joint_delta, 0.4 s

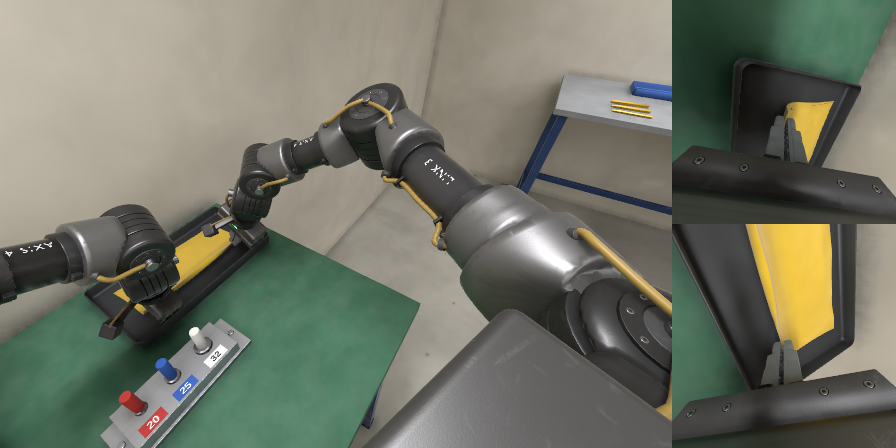R joints 95 22 -122 77 -38 -8 38, 716 -180 36, 49 17 -86, 81 29 51, 2. L joints 95 -7 -120 74 -69 -18 -77, 639 39 36, 49 17 -86, 80 29 52, 3. Torso joints 706. Base. Camera 117 -51 589, 59 -45 -67, -61 -79 0

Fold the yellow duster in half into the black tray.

R495506499511498495502502 L492498502506498501507503 B500500500
